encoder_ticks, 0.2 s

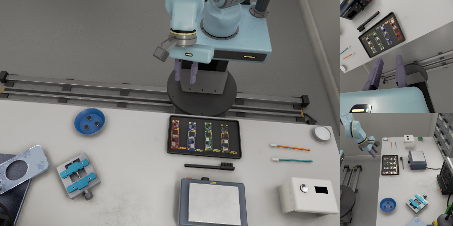R joints -29 29 -72 115 48 58 105, 520 -162 164, 45 3 -89, -26 -95 -16, 30. Torso joints 416. Camera 937 -178 676, -51 -1 -86, -7 100 4
1713,2382,1234,3362,2598,2711,3246,30,416

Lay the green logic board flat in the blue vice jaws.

1715,2373,1307,3423,2797,2598,3083,30,416
